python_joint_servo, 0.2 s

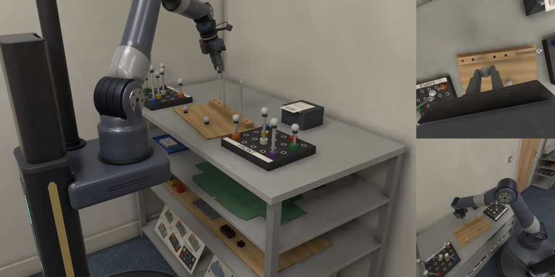R joints -32 40 66 -11 59 36, 578 276 207, 31 0 -95, 0 -100 0, 23. Torso joints 527. Base. Camera -286 -1011 556, 49 78 -39, 84 -54 -2
arm.servo_j([-0.551, 0.696, 1.152, -0.193, 1.030, 0.630])
arm.gripper.move(0.023)
torso.move(0.527)
base.move(0.000, 0.000, 0.000)

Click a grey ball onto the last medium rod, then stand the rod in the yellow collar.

arm.servo_j([-0.467, 0.611, 1.280, -0.175, 0.978, 0.546])
arm.gripper.move(0.013)
